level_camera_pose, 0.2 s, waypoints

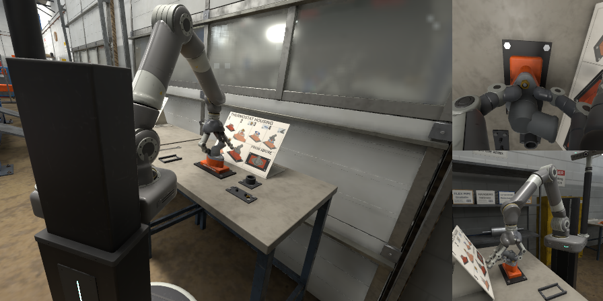R -48 349 1013, 0 100 0, 71 0 70, 18, tips 0 -22 158, 30 123 159, 0 20 160, -30 124 158. Base. Camera 435, 3 31 95, 100 -8 0
R488587503500600500571500570018t500500500i500500500m500500500r500500500 B500500500

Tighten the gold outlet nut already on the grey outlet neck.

R489587506500600500571500570018i500501499
